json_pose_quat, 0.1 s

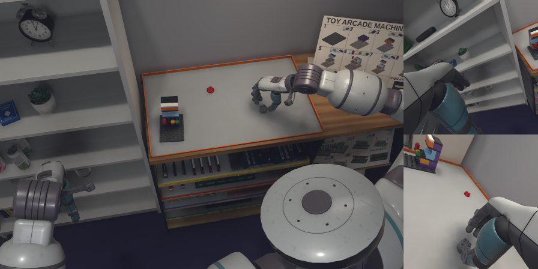R 697 -304 56, 5 1 -100, 94 34 5, 39, tips 22 28 153, 33 88 155, 9 88 154. L 561 473 274, 0 0 -100, -100 0 0, 119, tips 21 14 152, 30 -130 154, 6 -130 154. Camera 28 340 1183, 49 -26 -83, -47 -88 0
{"right": {"position": [0.697, -0.304, 0.056], "rotation": [0.015, 0.574, 0.818, 0.019], "gripper": 0.039, "thumb": [0.022, 0.028, 0.153], "index": [0.033, 0.088, 0.155], "middle": [0.009, 0.088, 0.154]}, "left": {"position": [0.561, 0.473, 0.274], "rotation": [0.000, 0.707, -0.707, 0.000], "gripper": 0.119, "thumb": [0.021, 0.014, 0.152], "index": [0.030, -0.130, 0.154], "middle": [0.006, -0.130, 0.154]}}

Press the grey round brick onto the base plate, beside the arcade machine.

{"right": {"position": [0.697, -0.304, 0.049], "gripper": 0.034, "thumb": [0.021, 0.030, 0.153], "index": [0.033, 0.085, 0.154], "middle": [0.009, 0.086, 0.154]}}
